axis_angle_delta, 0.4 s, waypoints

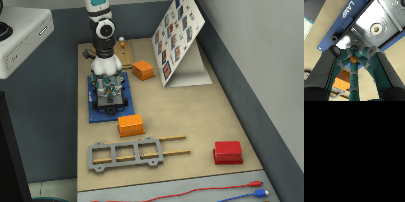R 334 215 69, 0 0 -100, 98 17 0, 14, tips 0 -15 146, 14 -4 146, 9 12 146, -9 12 146, -14 -5 146. Base. Camera 802 -985 901, -21 80 -57, 97 23 -3

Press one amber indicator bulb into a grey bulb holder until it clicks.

position: 0.0 0.1 -0.9; gripper: 0.0; thumb: 0.0 1.1 -0.6; index: -1.6 0.5 -1.0; middle: -1.0 -1.4 -1.0; ring: 1.0 -1.3 -0.9; little: 1.6 0.5 -1.0
base: 0.0 0.0 0.0
